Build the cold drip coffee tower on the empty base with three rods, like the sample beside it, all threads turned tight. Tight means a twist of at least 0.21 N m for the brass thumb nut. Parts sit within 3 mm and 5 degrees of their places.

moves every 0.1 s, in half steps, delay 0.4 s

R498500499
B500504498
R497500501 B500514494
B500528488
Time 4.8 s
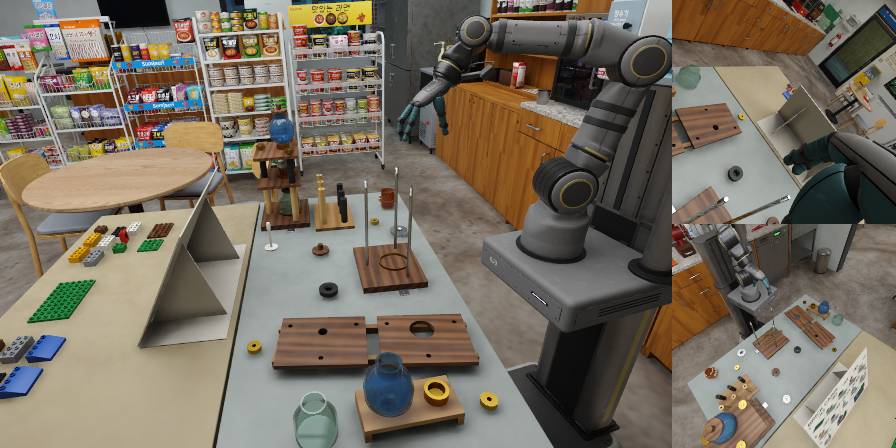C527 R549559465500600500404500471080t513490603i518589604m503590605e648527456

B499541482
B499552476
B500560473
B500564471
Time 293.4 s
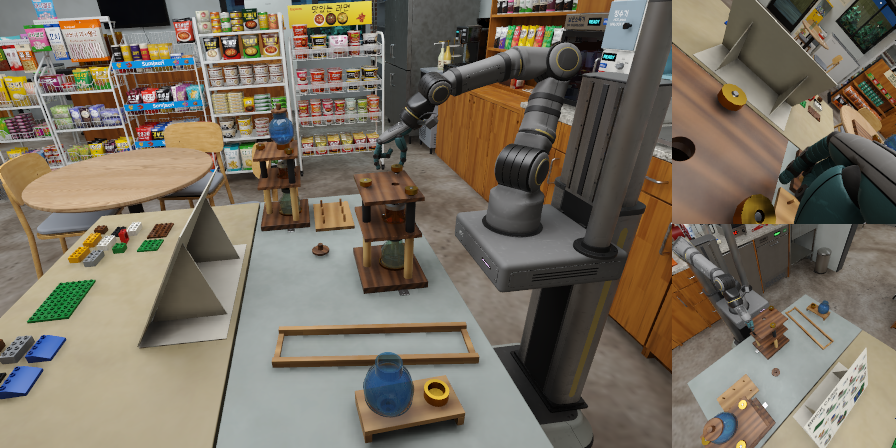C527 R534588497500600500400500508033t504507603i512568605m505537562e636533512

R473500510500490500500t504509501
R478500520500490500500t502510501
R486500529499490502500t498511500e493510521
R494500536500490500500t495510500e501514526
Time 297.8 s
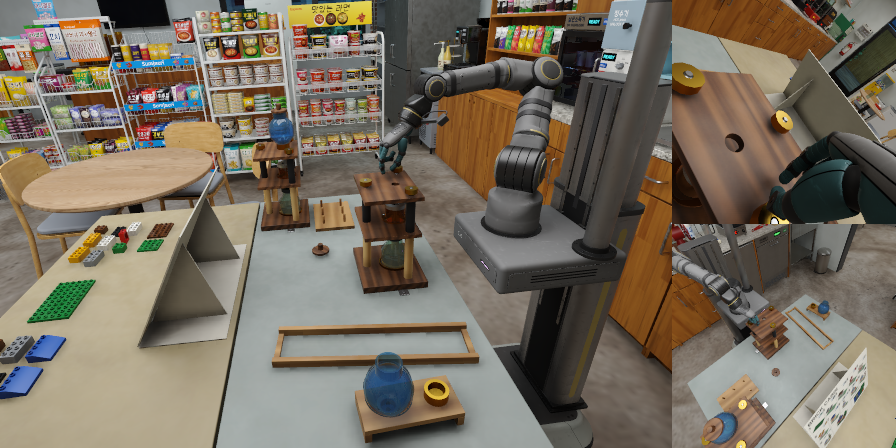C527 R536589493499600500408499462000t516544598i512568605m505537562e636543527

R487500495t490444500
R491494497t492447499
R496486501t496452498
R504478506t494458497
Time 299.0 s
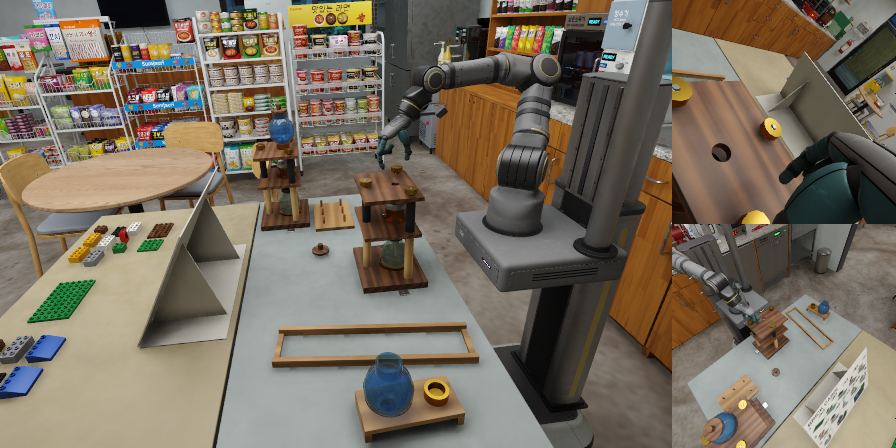C527 R536583494500600500407500463045t508495601i512568605m505537562e634542527

R514516514
R506524506e506512506
R501528503t501500500
R499522502
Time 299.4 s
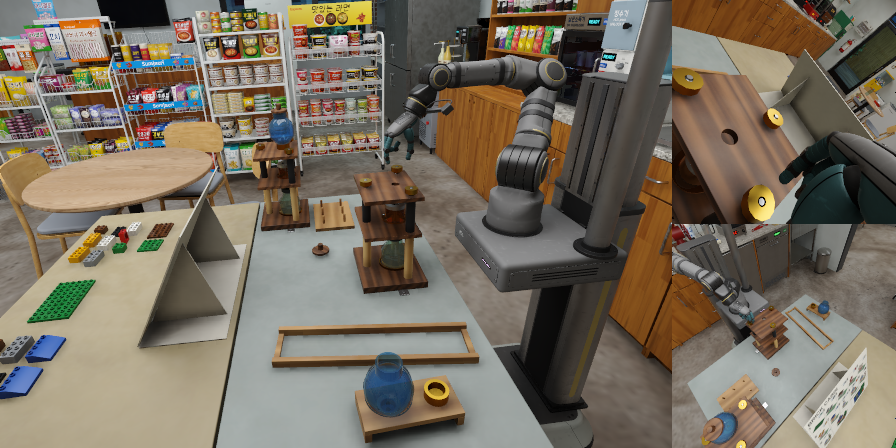C527 R540583497500600500407500463030t511510604i512568605m505537562e639545527

hold
hold
R499504497
Ri501497500
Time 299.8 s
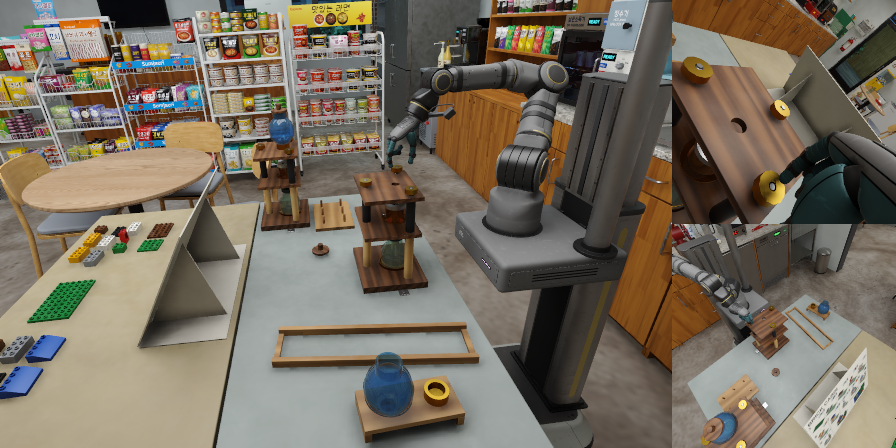C527 R541586498500600500407500463030t512510605i512569605m505537562e640546528

Ri501496500
R496502494
R486504486
R479504480499500502500i502496501
R483504483
Ri501500500
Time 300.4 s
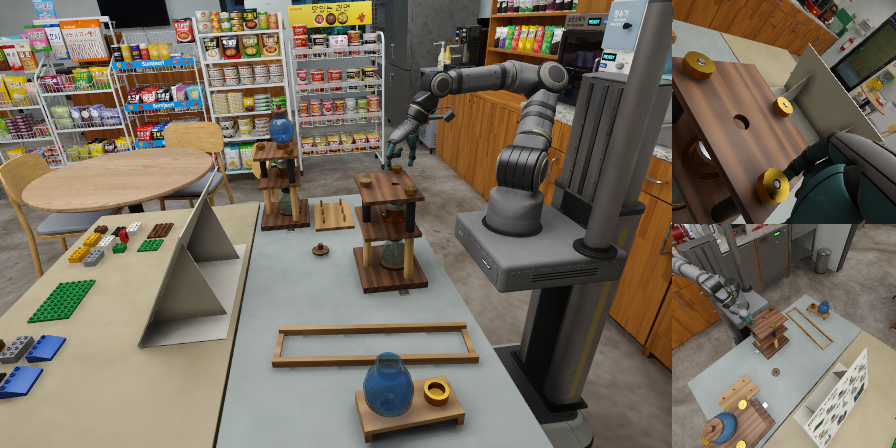C527 R541588498501600500407501463031t512510605i512571605m505537562e640546528

Ri499501500
hold
Ri499501500
R496500499
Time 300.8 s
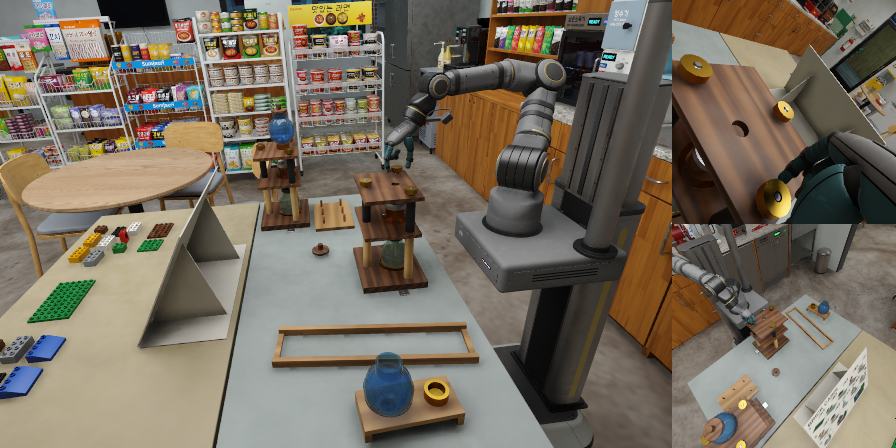C527 R539589496500600500407500463029t512510605i514567606m505537562e638545528

R483498494
R470498487
R469498479
R480500472
R487500470
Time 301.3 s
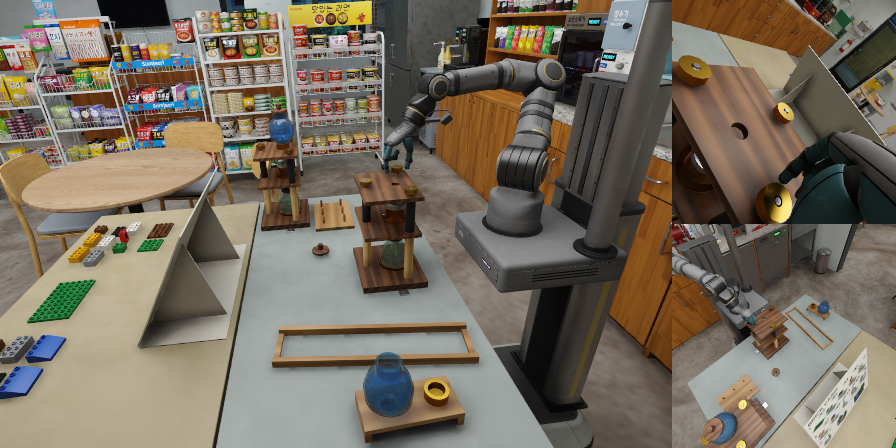C527 R538589495500600500407500463030t512510605i513568606m505537562e637544528

R485500471t502507500
R477500481t502509500
R471500492t501510500
R470500506t499511500
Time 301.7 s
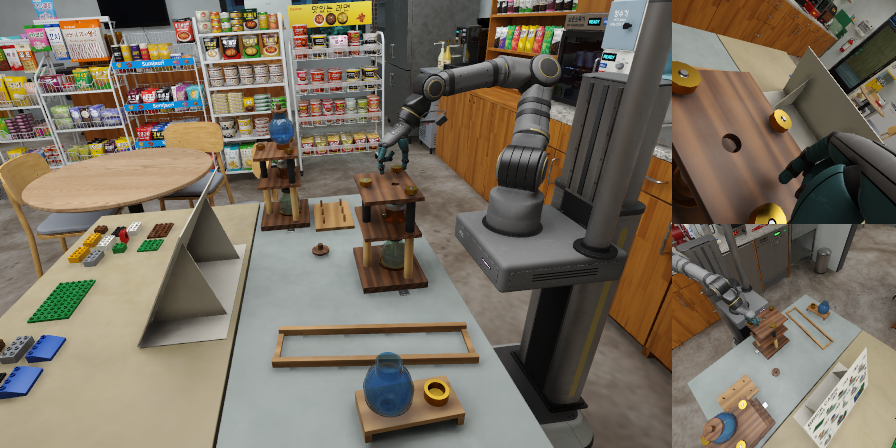C527 R535589492500600500407500463036t512504604i513568606m505537562e633541526

R472500520t497510499
R479500531t494508499
R484502539t491505499
R497502539t489500500e504514518
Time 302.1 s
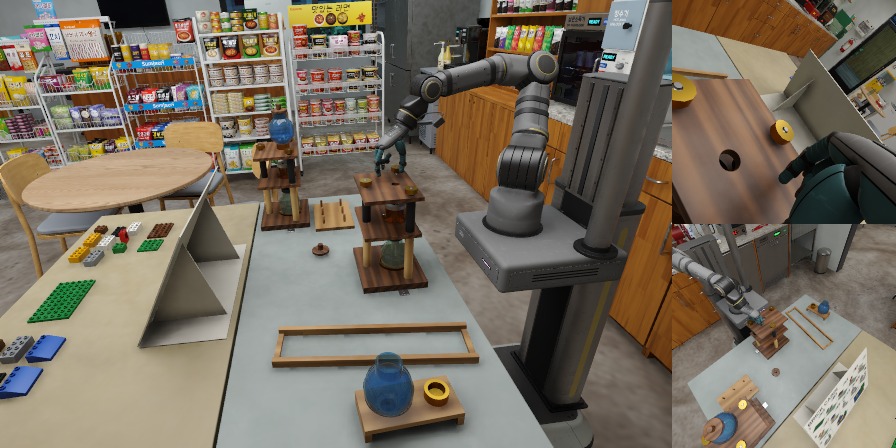C527 R531589489500600500407500463032t518508605i513568606m505537562e629538524

R509504535t489494501
R520502522t492490501
R525502509t495488501
R525502494t498487501
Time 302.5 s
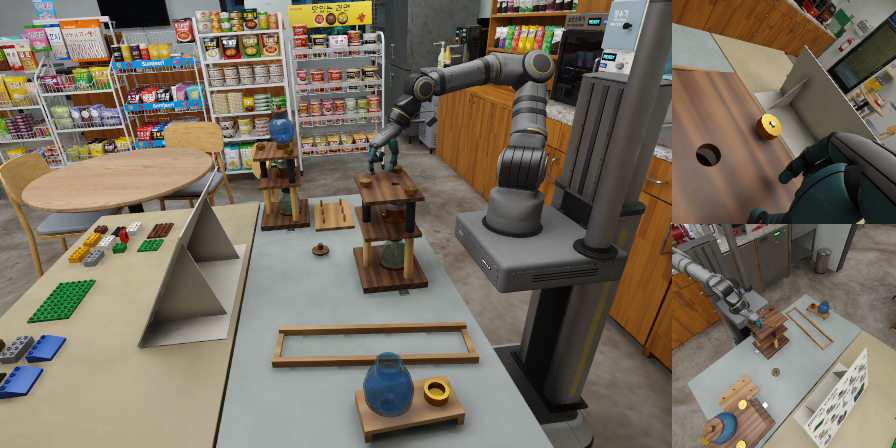C527 R528588494500600500407500463018t515522603i513568606m505537562e628539525

R525502483t501488500
R520500473t504490500
R514500467t508493500
R502500465t510497501
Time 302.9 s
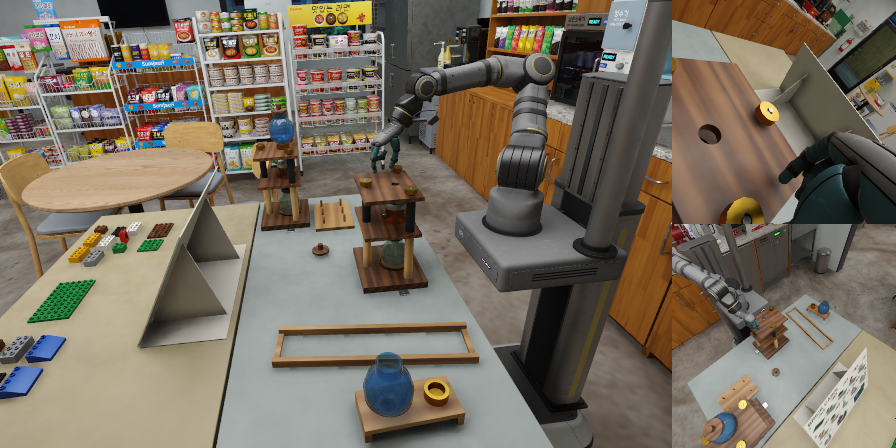C527 R532589496500600500407500463025t505514604i513568606m505537562e631541527

R490500469t511501501
R479500480t509505501
R473500493t506508501
R472500507t502509500
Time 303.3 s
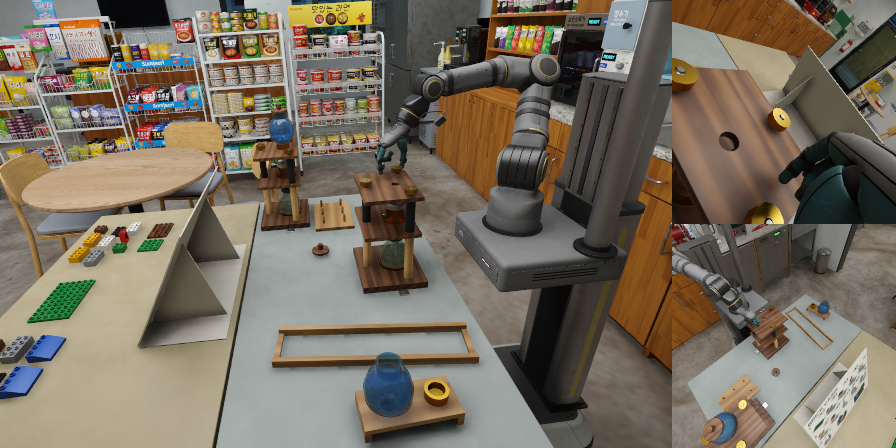C527 R535589492500600500407500463038t507502604i513568606m505537562e633541526

R473502518t499508500
R477500528t496509500
R486502535t494508500
R495502539t489506500
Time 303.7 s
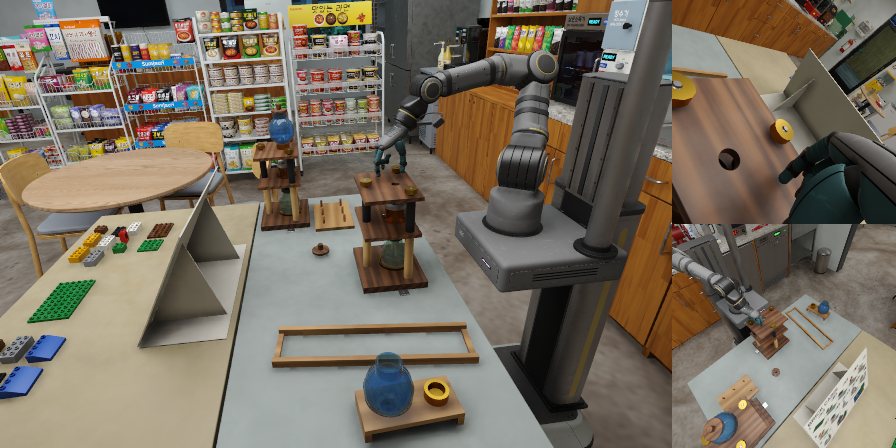C527 R531589490500600500407500463036t519504605i513568606m505537562e629538525

R506502536t486501500
R518502527t484494501
R527504514t485487501e525520513
R530504498t488483501
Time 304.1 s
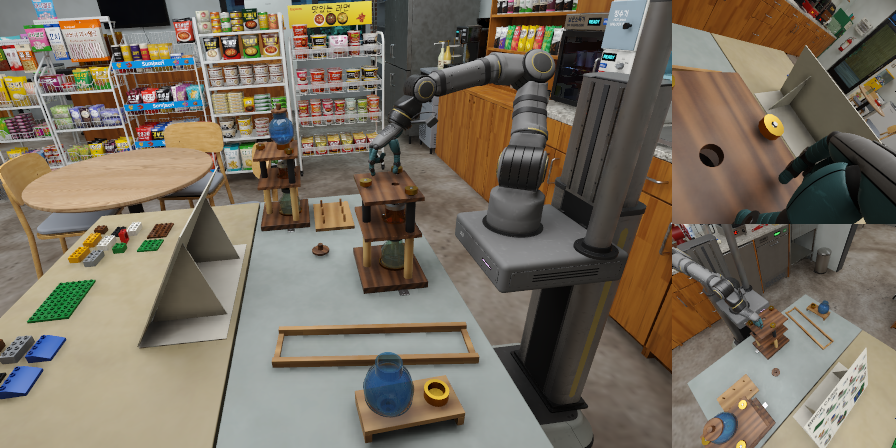C527 R529589493500600500407500463021t526519603i513568606m505537562e628538525

R529504483t494481501
R520502473t500484501
R512502466t505488501
R501500466t508494501
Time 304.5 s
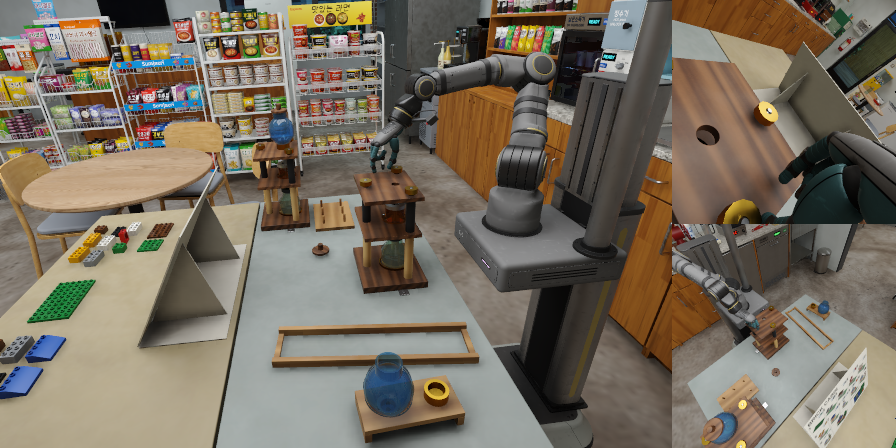C527 R532589496500600500407500463021t506519603i513568606m505537562e631541527

R492500470t510499501
R481500481t511504501
R474500491t509508501
R471500505t506510501
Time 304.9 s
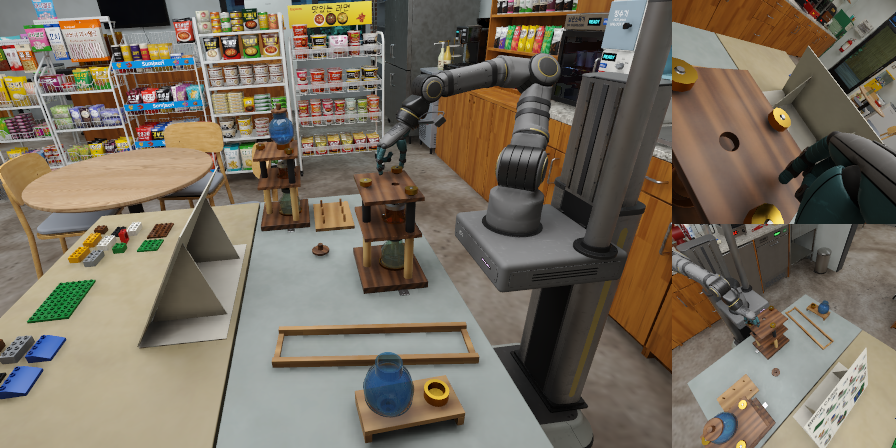C527 R534589492500600500407500463040t503500603i513568606m505537562e633540526

R473500518t502512500
R477500528t499515500
R483500536t495517500
R490500541t489518500
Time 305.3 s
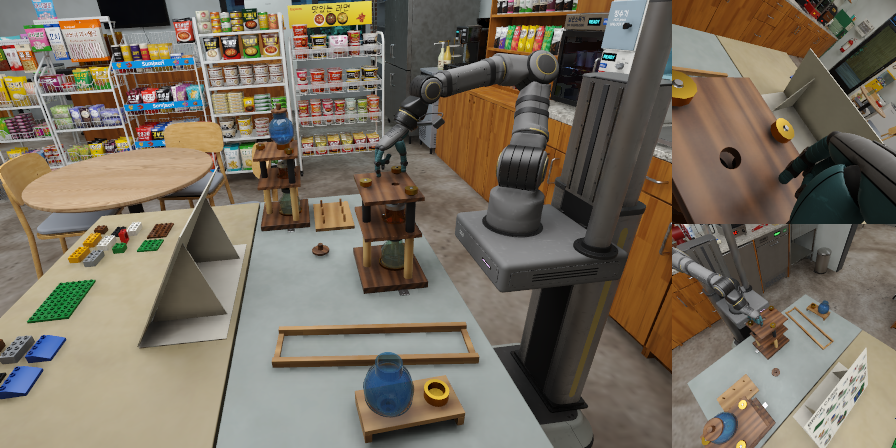C527 R532589490500600500407500463041t517499604i513568606m505537562e629538524

R495500545t484519500
R505500546t479520500
R513500547t474519500
R525500536t469518500
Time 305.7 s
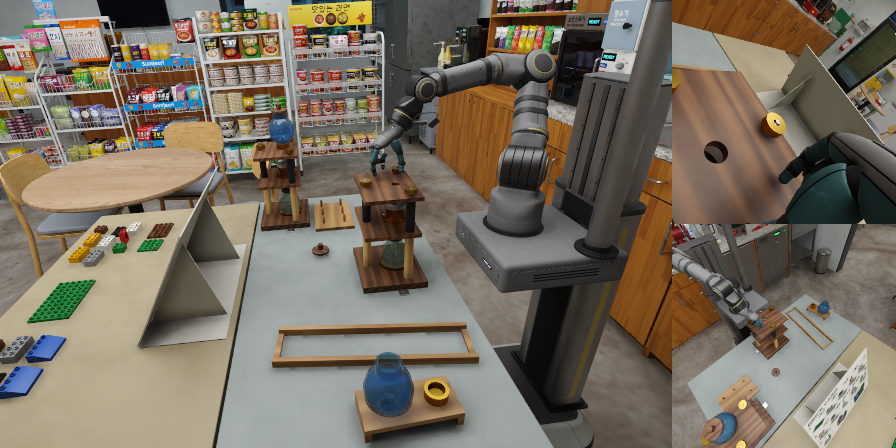C527 R530589493501600500407500463038t532502603i513568606m505537562e628538525

R534500523t465515500e540528512
R532500494t472519497e533522508
R531500473t495500500
R519500475t506490502
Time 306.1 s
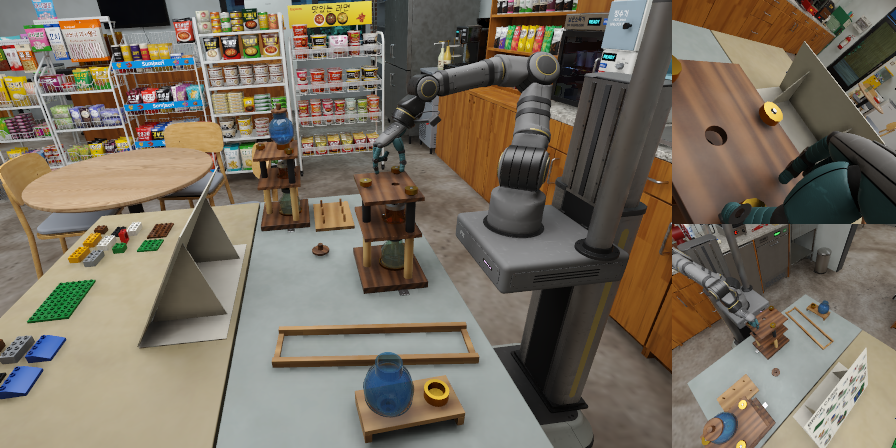C527 R533589498500600500407500464033t529506604i513568606m505537562e632541526

R507500486t509487503
Rt507491501
hold
Rt502498500
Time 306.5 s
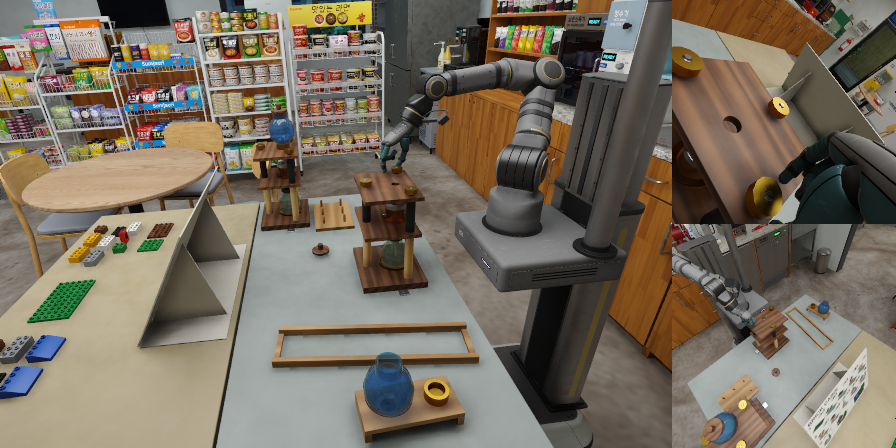C527 R538589497500600500407500463018t504521602i513568606m505537562e637543527

hold
Rt501506500i500495499
Rt500506500i500495500
Ri500495500
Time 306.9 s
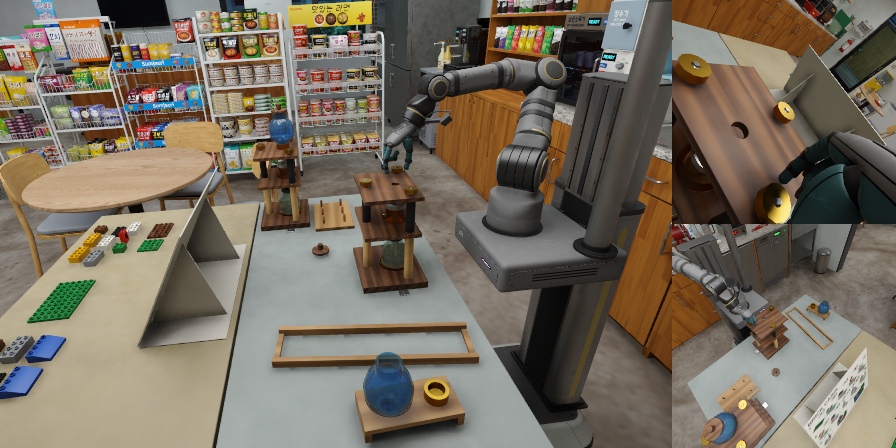C527 R538589496500600500407500463030t512510604i513568606m505537562e637543527

Rt500504500i500495500
Rt500504500i500494500
Rt500504500
Rt500504500i500495500
Rt500504500i500494500
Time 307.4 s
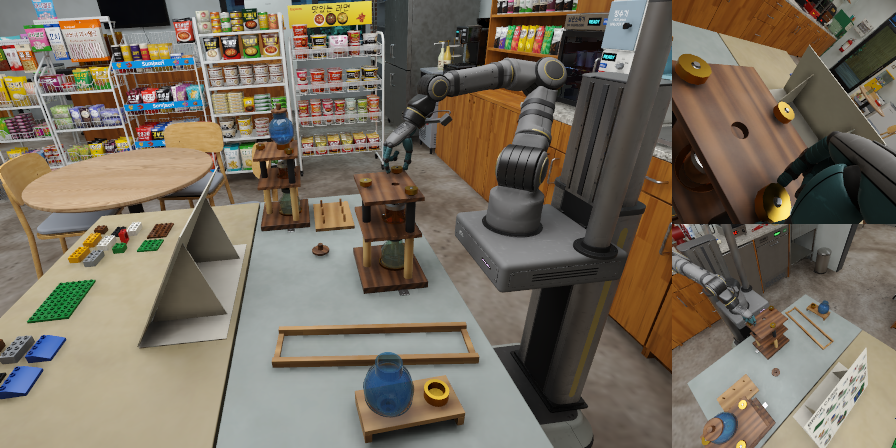C527 R538589496500600500407500463022t513515604i513563606m505537562e637543527

Rt500504499i500494499
Rt501516496i502483495m500500498
Rt502527491i504474489m500500497
Rt503530489i505471487
R499500502500506500500t504531488i504471486m500500497
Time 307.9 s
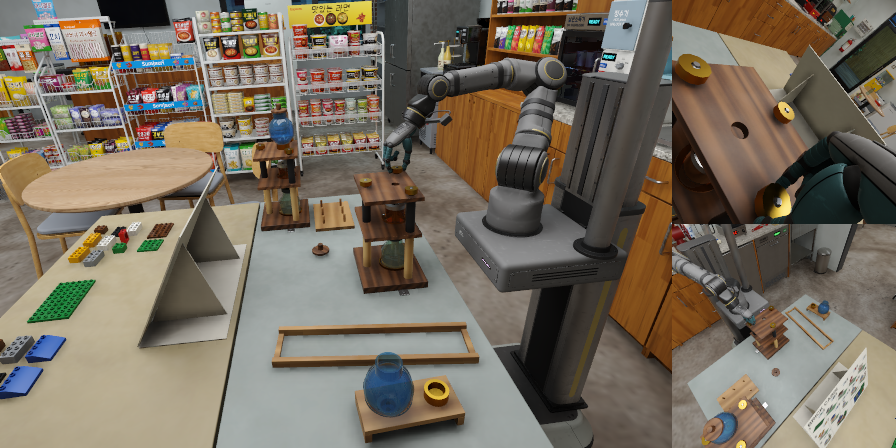C527 R538589495500600500407500463016t513519605i513558606m505537562e637543527

R500500500500518500500m500500497
R499498502500536500500t506527490i502474489
R499498502501554498500t505530488i505472487m500500497
R499498502500566500500
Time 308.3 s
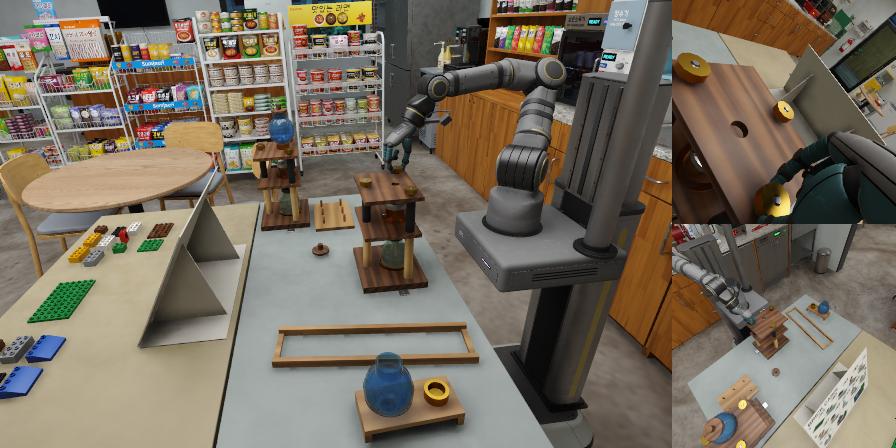C527 R538589496500600500407500463012t511521604i517555605m505537560e637543527

R500500500500574500500i506471487m500500498e513458414
R500500500500576500500t502529488m500500498
R499500502500576500500t502526490i505473489m500500498
R499498502500576500500t502529488i506471487
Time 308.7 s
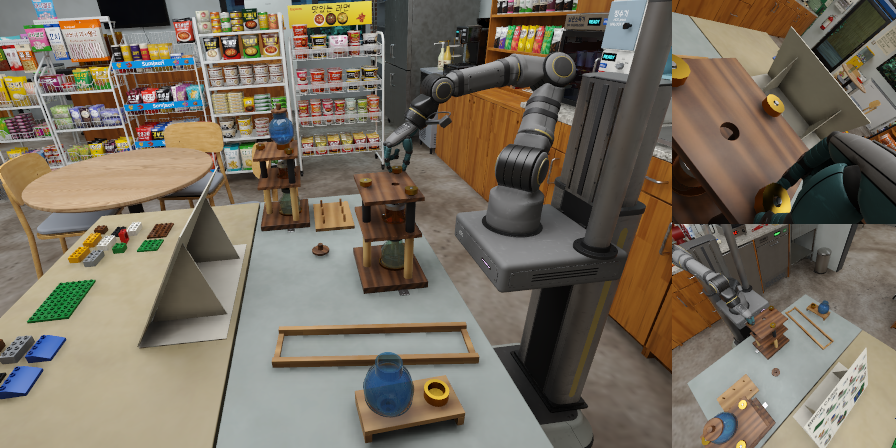C527 R538589496500600500401500487012t514522604i512556605m505537556e640538518

R500498500500576500500t501527490i505473488m500501498
R500498500500576500500t500522492i504477491
R500500500500576500500t500521493i504478492
R499498502500576500500i504477491
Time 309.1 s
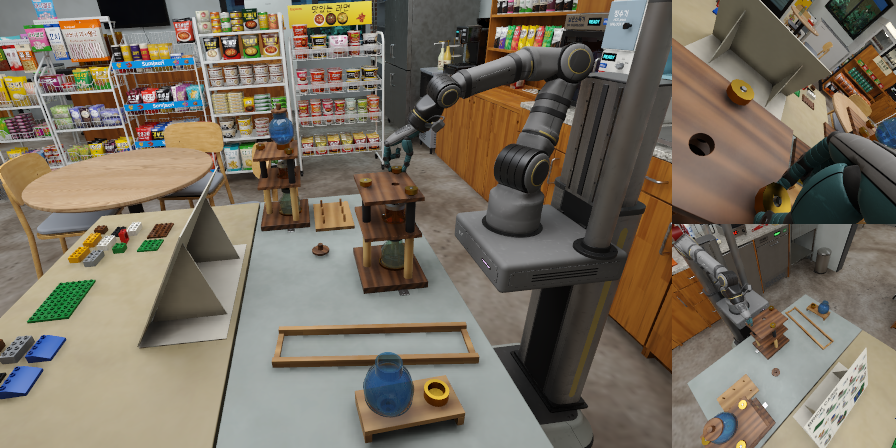C527 R538589496500600500404500529012t514522604i512556605m505537554e641532504

R499498502500576500500t502524491i505474489
R499498502500570500500i504474490
R500500500500562500500t502525491i505474489
R500498500500552500500t502524492i505475490
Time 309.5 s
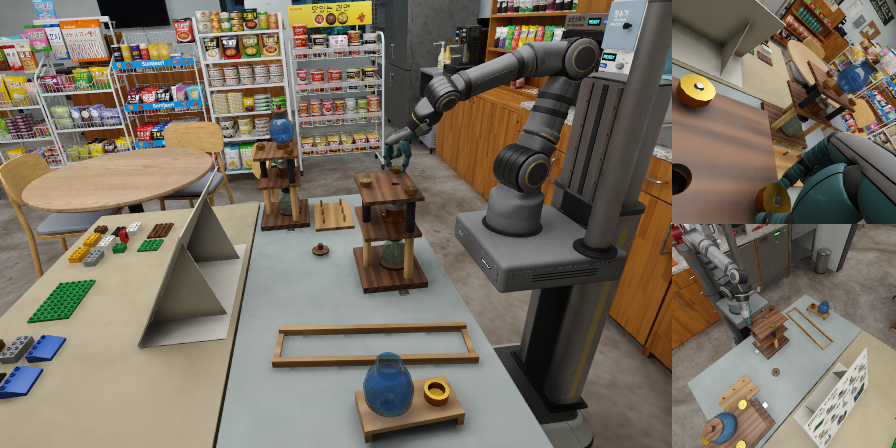C527 R538589496500600500425500566013t513522604i513557605m505538552e635528494

R500498500500548500500t501516495i503482494
R500498500500546500500
R500498500500544500500t502519494i504479493
R500498500500544500500t502522493i503476491
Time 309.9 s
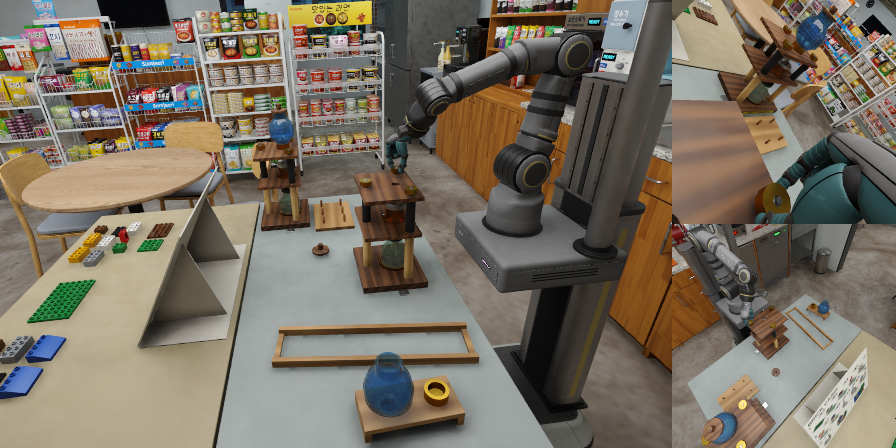C527 R538589496500600500454500589013t513522604i512556605m505538552e628525489

R500498500500544500500t504525491i503474489
R500498500500546500500t505528489i505471487
R502498501500546500500t506529488i506470486
R502498501500546500500
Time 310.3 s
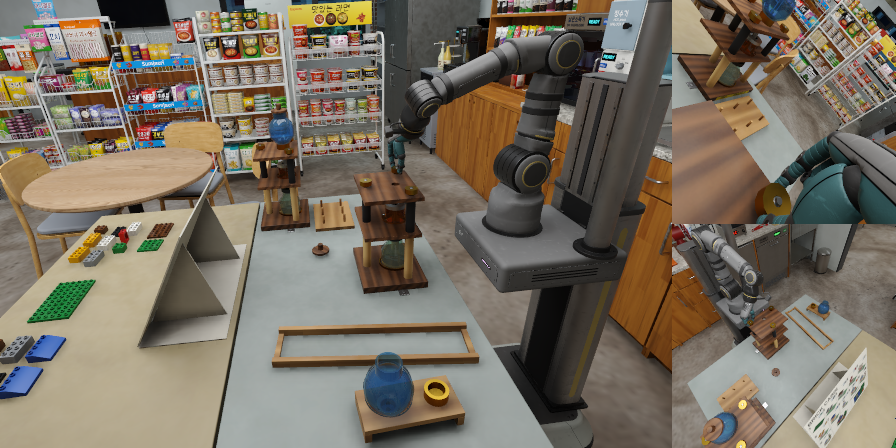C527 R538589496500600500478500598013t511521604i513557605m505538552e621524487

R502498501500546500500
R502498501498542499500
R502498501498532499500
R503498499498524499500
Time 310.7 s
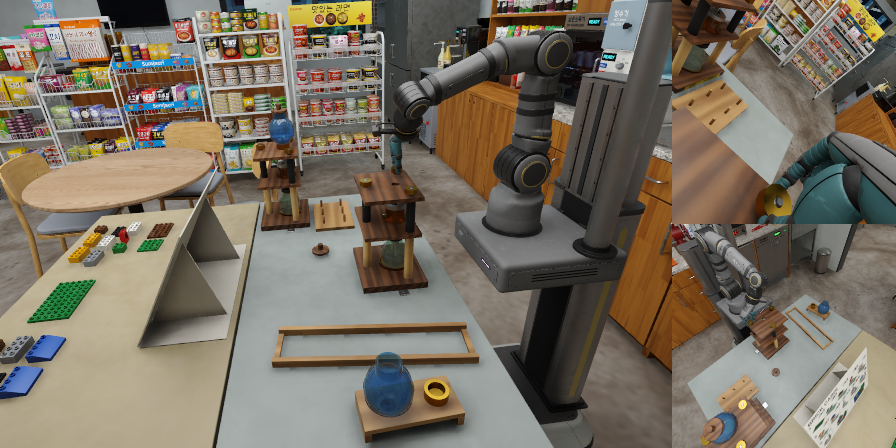C527 R538589496500600500500500600013t510522604i513556605m505538552e616524486

R503498499500518500500
R503498499500516500500t509529489i504471487
R503498499500516500500
R503498499498516499500t510529488
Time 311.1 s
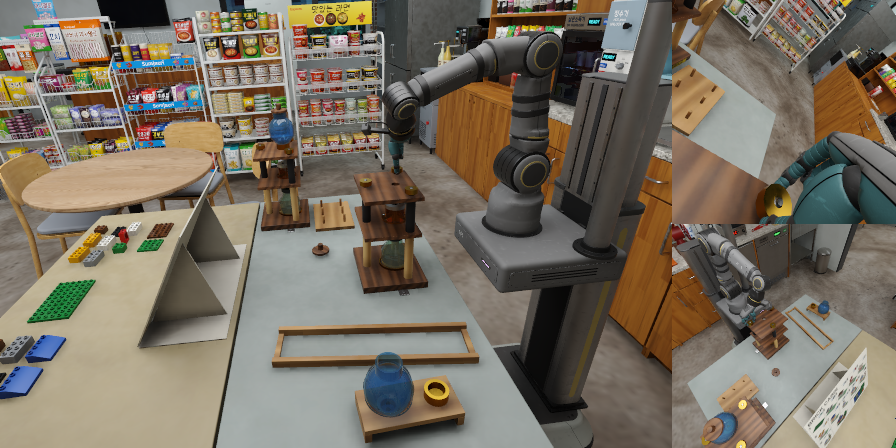C527 R538589496500600500523500597013t509522604i514556605m505538552e610524485

R501498498498516499500
R503498499499516497500
R503498499500516500500
R504498499500516500500
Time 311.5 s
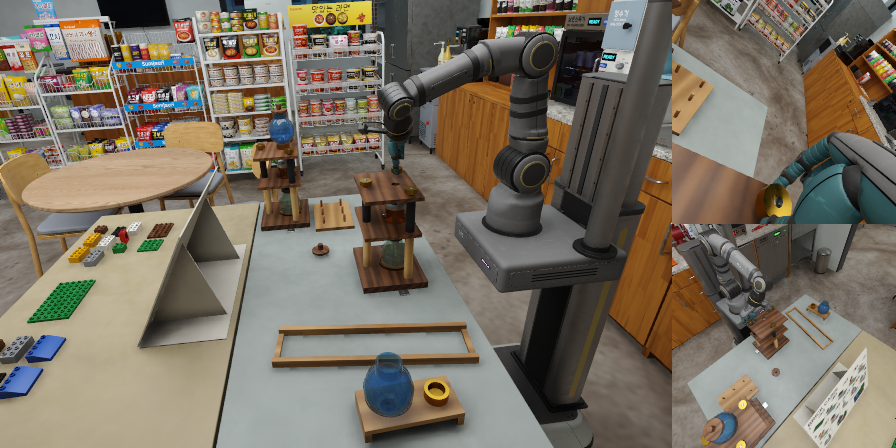C527 R538589496499600500531500595013t509522604i515556605m505538552e608524484

R503498499500516500500
R505498498498520499500
R505498498498528499500
R505498498498538499500t508528489
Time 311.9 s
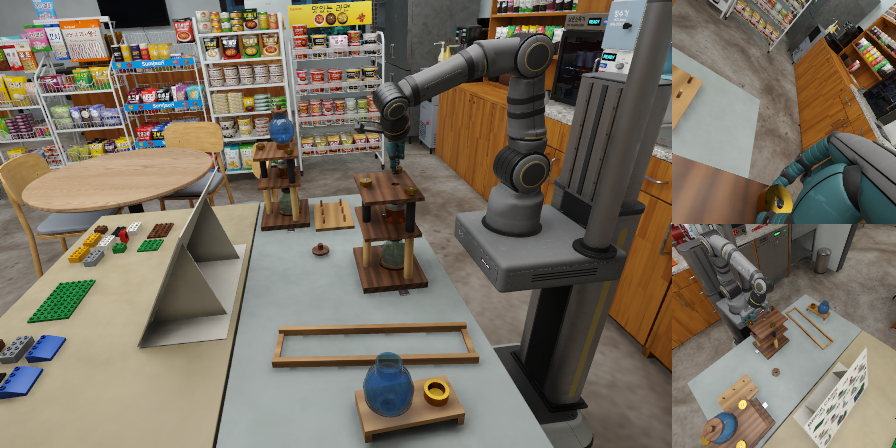C527 R538589496499600500539500592012t513523604i515556605m505538552e605524484

R505498498498544499500
R505498498501542498500
R506498496501534498500
R504498495500524500500
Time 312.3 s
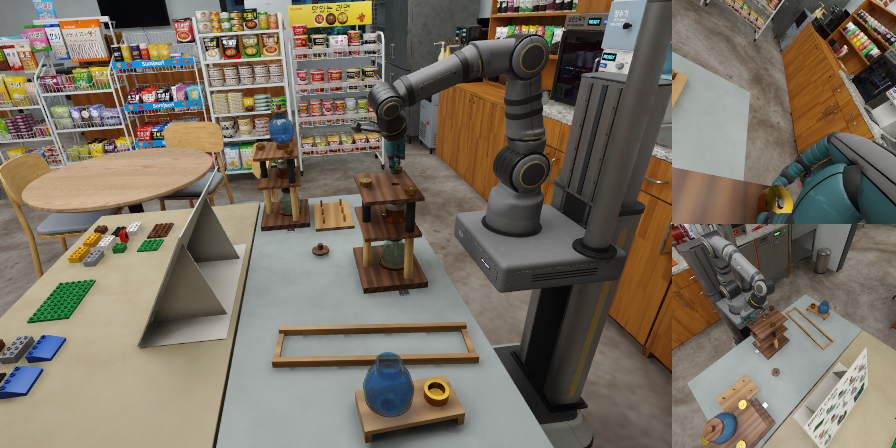C527 R538589496499600500552500586011t512523604i515556605m505538552e602525484

R503498499500500500500
hold
hold
hold
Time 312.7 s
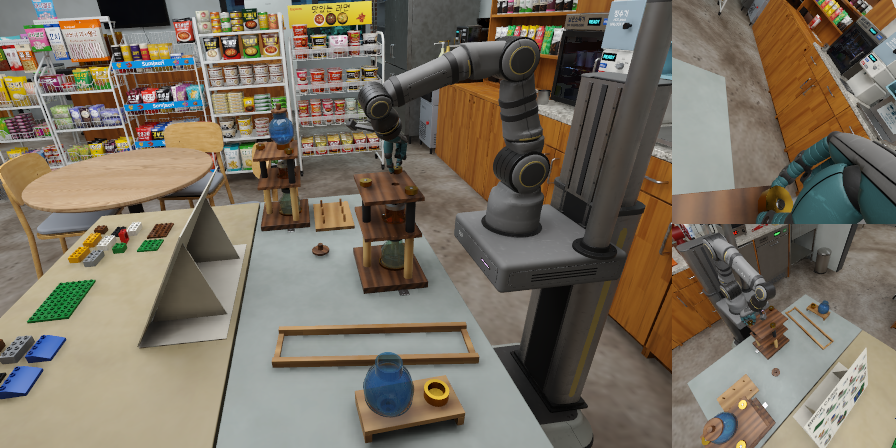C527 R537589496500600501568500574011t513523604i516555605m505538552e598526483

Rt509528488
R500498500500500500500
hold
hold
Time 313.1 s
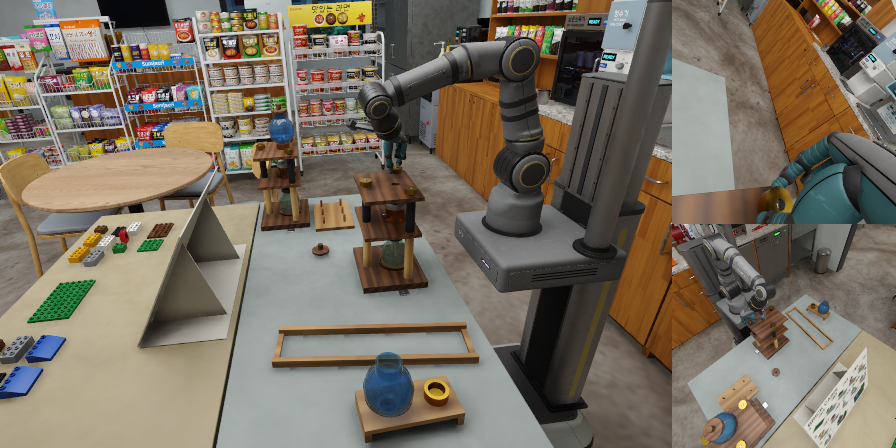C527 R537589497500600501565500576011t514523604i515555605m505538552e599525483

hold
R503498499
R500500500
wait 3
Rt505519494i501481493
Rt501505499i500495499
Rt500499500i500501500
Rt501499500i501501500
Rt501499500i500502500
Rt501498500i500502500
Rt500493500i499507500m500499502
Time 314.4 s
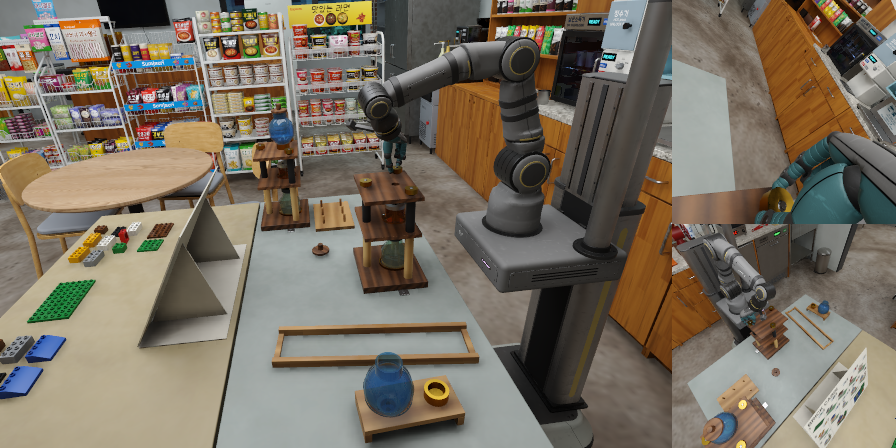C527 R537589497500600501565499576012t514522604i514555605m505538552e598526483

Rt500488500i499514500m500499506
Rt499486500i498516499m500499507
Ri498510499m500499506
Rm500500505
hold
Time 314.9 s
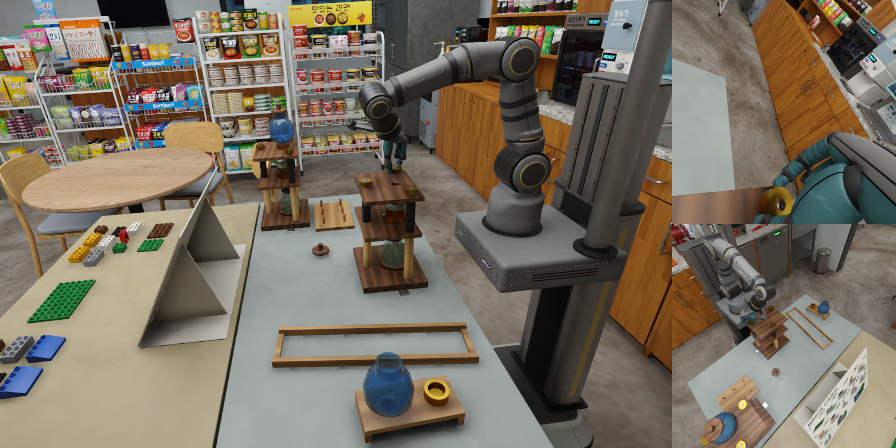C527 R537589496500600501565500576017t514519604i515559606m505538552e598526483

hold
hold
R500492500
R501472498
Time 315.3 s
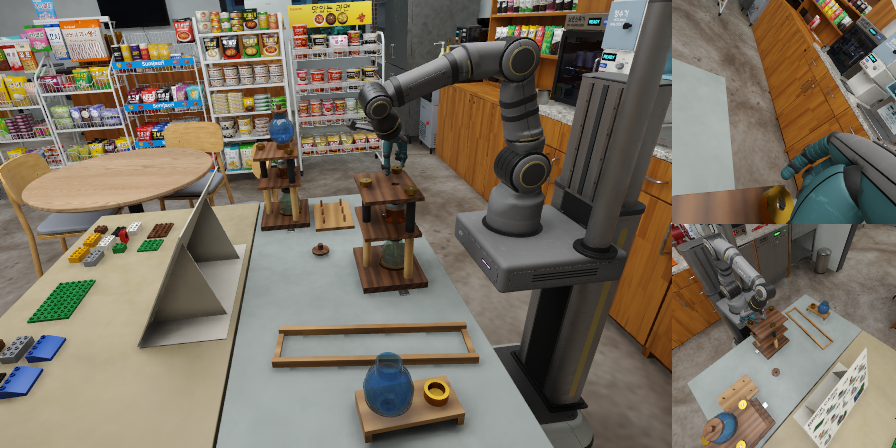C527 R537589496500600501565500576037t513505604i513573605m505536561e598526483

R502454494500498500500
R502448484500494500500
R502454469499488502500
R501468448501480503500
R502480429503472503500
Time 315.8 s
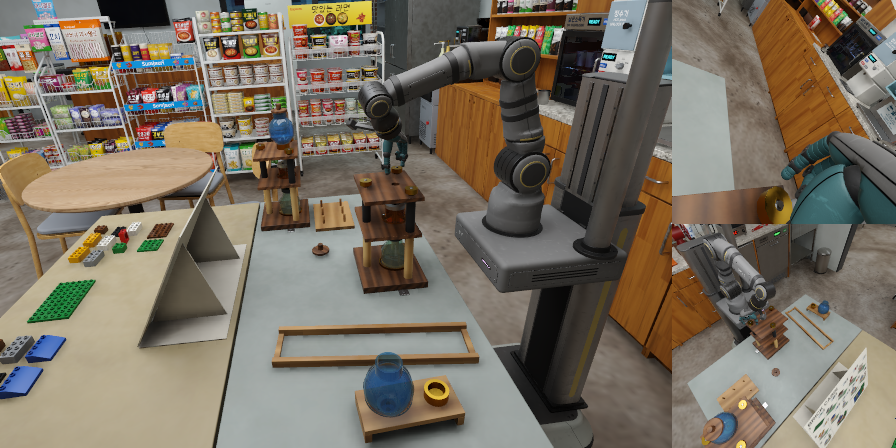C527 R537587496499600501565500576037t513505604i513573605m505537562e599525483

R501490407504464506500
R502494392504458506500
R503498382504456508500
R504500381502454507500
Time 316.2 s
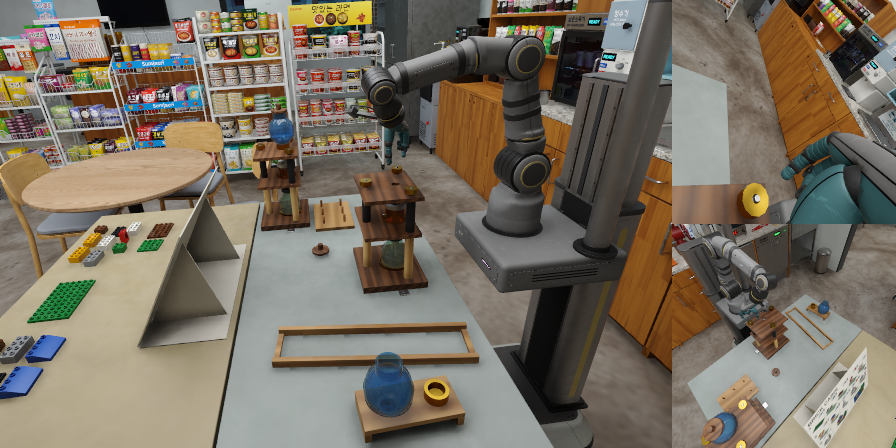C527 R538580491498600501559500581037t513505604i513573605m505537562e602525483

R505500379502454507500
R504500381502452507500
R503502382499454508500
R503508389499456508500
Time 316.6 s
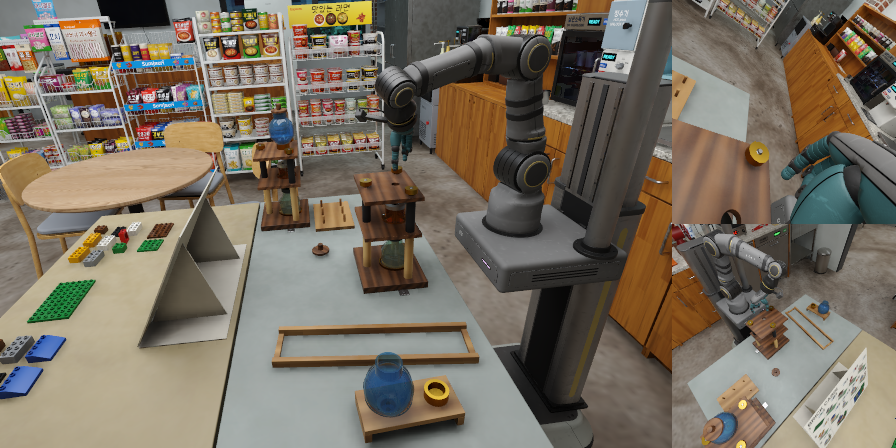C527 R538579473494600503539499592037t513505604i513573605m505537562e603525480

R502514399499460508500
R502526405500462506500
R502544403498462506500
R502562397498458506500
